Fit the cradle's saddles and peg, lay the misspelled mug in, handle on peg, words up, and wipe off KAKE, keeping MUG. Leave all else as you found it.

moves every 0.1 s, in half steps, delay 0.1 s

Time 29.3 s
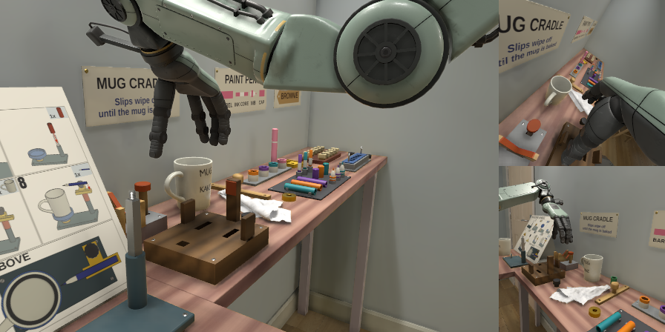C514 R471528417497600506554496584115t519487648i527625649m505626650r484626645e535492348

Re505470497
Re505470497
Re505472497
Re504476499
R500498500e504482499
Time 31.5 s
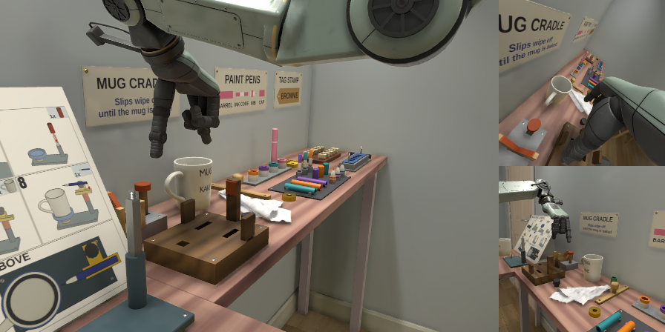C514 R471529416497600506551496586078t520490648i519621650m508552590r487548580e537483347

R491504498502478499500
R489506497502470499500
R486510495502464499500
R486508495502462499500
R486508495499462498500
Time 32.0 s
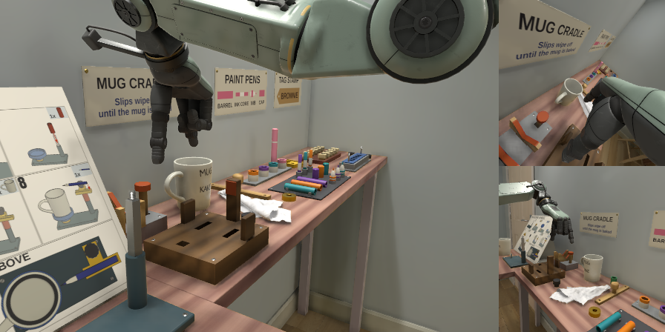C514 R467531415497600506525495597077t520491648i519621650m508552590r487548580e543488344

R487508497500464500500
R487510497502464499500
R486510495502464499500
R486508495502464499500
R486508495500462500500
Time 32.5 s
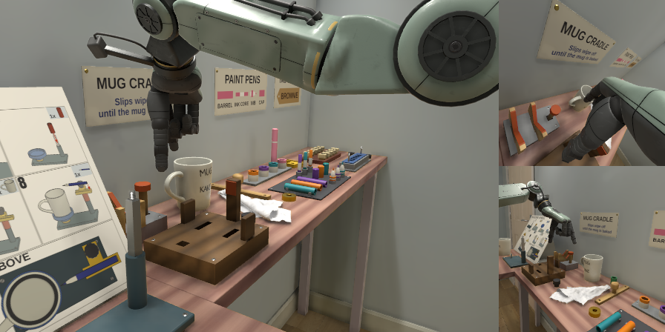C514 R464533414496600506490494599077t520491648i519621650m508552590r487548580e549492343

R487510497500462500500
R487510497502464499500
R488510495502464499500
R486510495500464500500
R487510497500464500500
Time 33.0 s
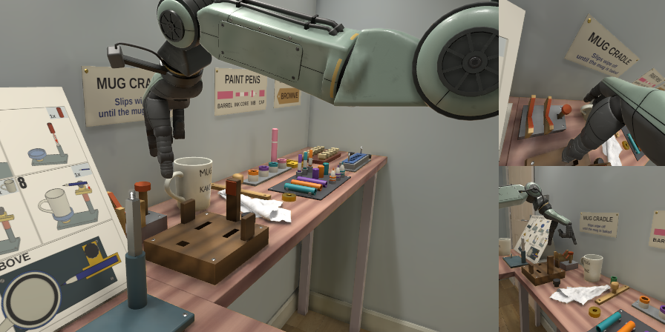C514 R460536413496600505456493589077t520491648i519621650m508552590r487548580e553495343

R487510497500462500500
R489510497500462500500
R489510497502464499500
R489512497502464499500
R489512497500466500500
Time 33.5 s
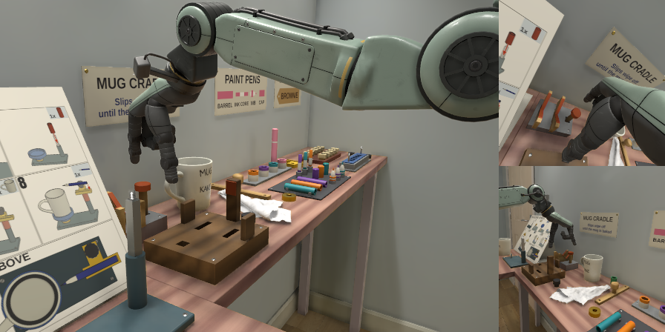C514 R456539412495600505427493568077t520491648i519621650m508552590r487548580e555495346

R493510498500470500500
R496508499501478502500
R498504499501486502500
hold
R500500500
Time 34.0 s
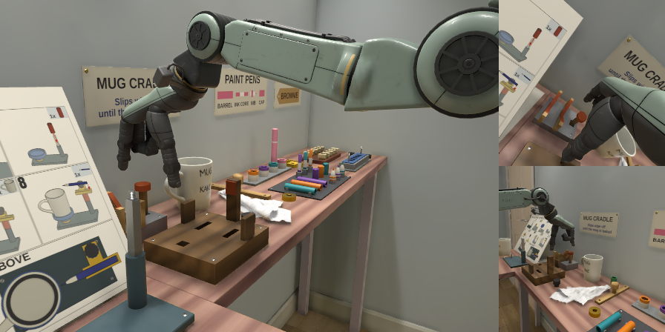C514 R455541412494600504416493554077t520491648i519621650m508552590r487548580e556495348

hold
hold
R487508497
R473518493498498499500
R460528490498496499500
R454538490500496500500t500503500i500499500
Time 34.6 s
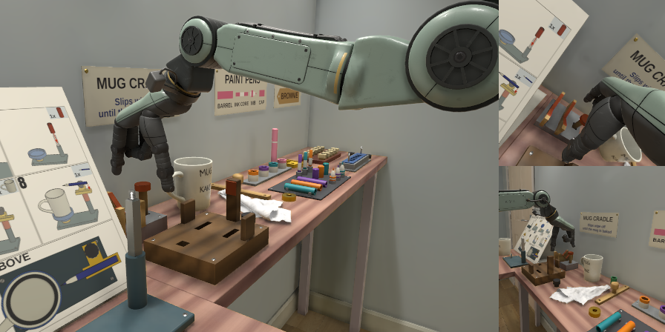C514 R450544411495600503415494553077t520491648i519621650m508552590r487548580e552492349

R467544492t500506500i500495500
R486542495t500509500i500492500
R497532497t500510500i500491500
R499520498t500504500i500499500
R500510500t500506501i501493502m500500498r500500499
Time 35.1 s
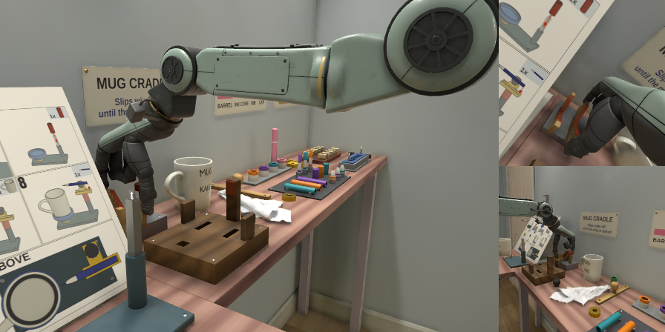C514 R445554410494600503415494552063t520501649i519614650m508552590r487548580e548490350

Rt500518501i501478502m500500496r500500497
Rt501532500i502465501r500500496
Rt501534499i502465500m500500496
Rt502535497i503464498m500500496r500500497
R501496498t502535497m500500496r500500497
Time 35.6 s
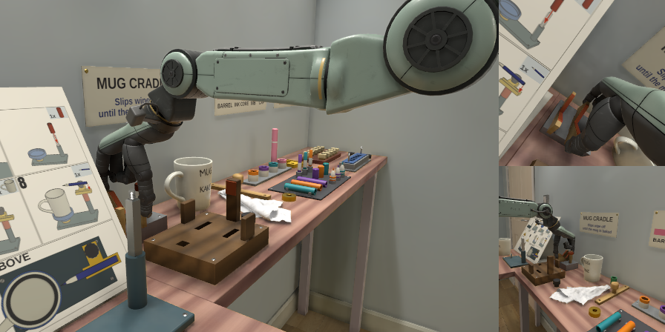C514 R445554410494600503415493552060t520504649i519612651m508552584r487549575e548490350

R501488498m500500496r500500497
R502472499m500500496r500500497
R504458499500502500500m500500496r500501497
R508450500500510500500
R512450499500516500500m500501497r500501497
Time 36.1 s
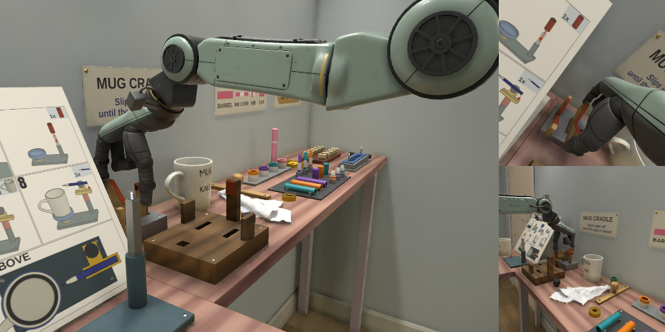C514 R446546410494600504417493555060t520504649i520612650m508552578r487549571e550491349

R516454498500524500500
R518464499499532498500
R522474498499534498500m500501499r499502499
R524478498500536500500
R526482497500538500500
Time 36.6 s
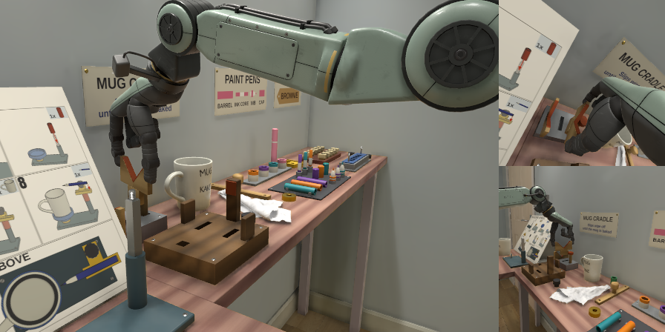C514 R452537409495600505436493576060t520503649i520612650m508554576r486551568e552494344

R528486497499536498500
R528488497499536498500
R529488499499538498500
R531490498499536498500
R531492498501536498500
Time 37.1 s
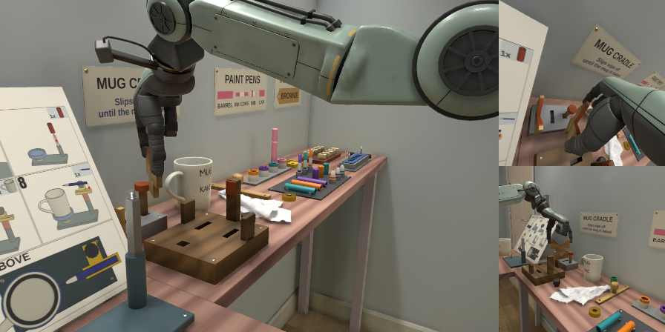C514 R460533409497600505466494594060t520503649i520612650m508554576r486552568e552495341

R531496498501536498500
R530496496499536498500
R530498496499536498500
R531498498500538500500
R532502498499538498500
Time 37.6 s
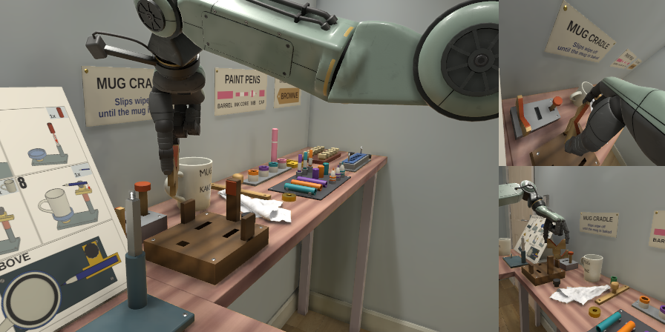C514 R468532408499600506496494600060t520503649i520612650m508554576r486552568e551494339

R532504498499536498500
R531506498499536498500
R528510497499536498500
R526516497499536498500
R524522498499534498500
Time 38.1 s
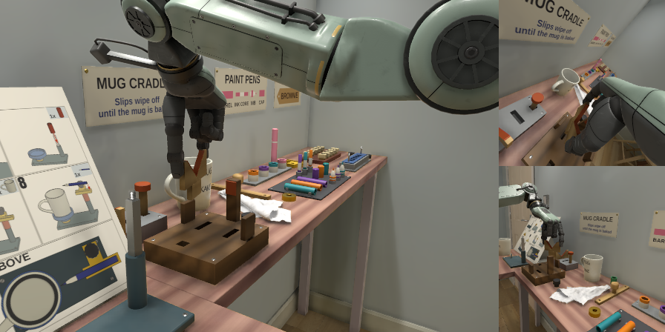C514 R477535407502600506534494594060t520503649i520612650m508554576r486552568e547493339

R520528499500530500500
R514536498500524500500
R508538498499516498500
R504534499499508498500
R502524499
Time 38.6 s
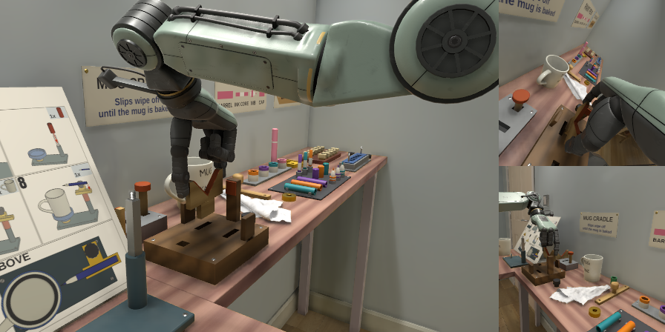C514 R481544407504600505552493585060t520503649i520612650m508554576r486552568e545491341

R500514500
R500506500
hold
hold
R501500502497500503500
R503502505493500504500
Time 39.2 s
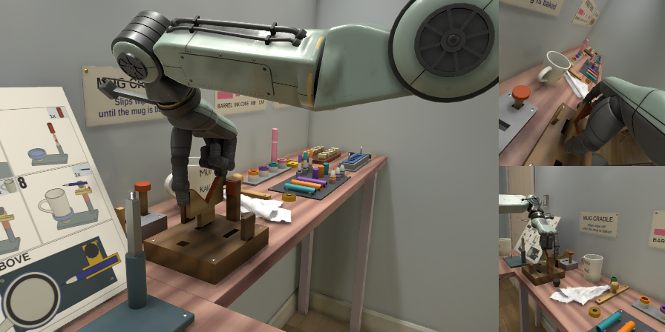C514 R481546407503600505552494585060t520503649i520612650m508554576r486552568e545491341

R503504505
R501508504496500501500
R501510502
R500510500
R499512498
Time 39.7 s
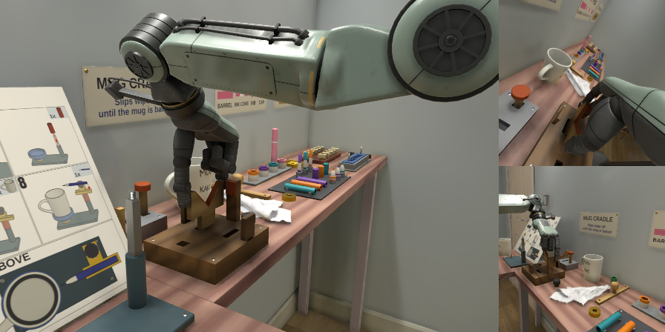C514 R481548408502600501552498585061t520503649i520612650m508554576r486552568e545491342

R501518498
R501524498
R500524500
hold
hold
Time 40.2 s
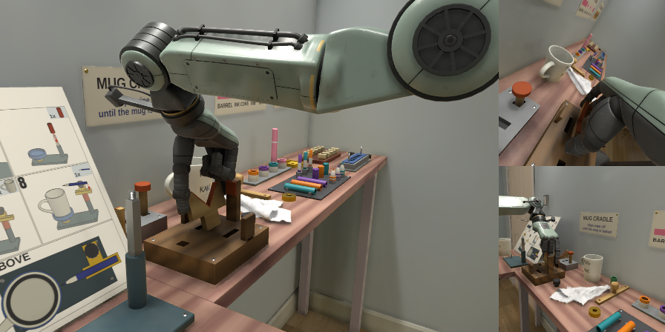C514 R481551408501600501552498585061t520502649i520611650m508554576r486552568e545490342

R503506497
hold
Rt503536498i501466499
R501500498
R502496499
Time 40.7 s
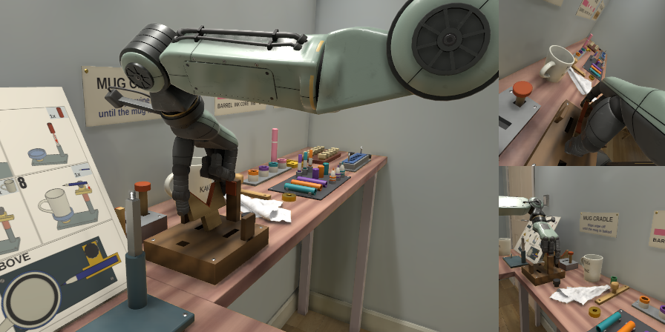C514 R481551408501600501552498585061t520502649i520611650m508554576r486552568e545490342

R502492499
R500488500
R500490500
hold
hold
